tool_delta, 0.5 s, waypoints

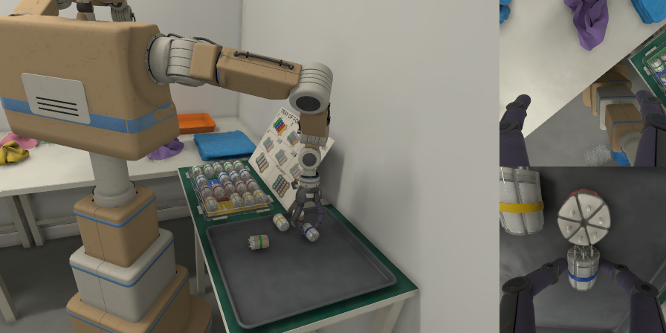R 217 601 763, 9 98 -18, 91 0 42, 36, tips 0 -26 146, 0 26 147. L -488 261 1283, 0 100 0, 94 0 -34, 126, tips 0 75 146, 0 -74 147. Base. Camera 634, 2 45 89, 100 -5 0

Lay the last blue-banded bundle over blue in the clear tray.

R497501487499500496483t500512496i500482494 L500500500 B500500500
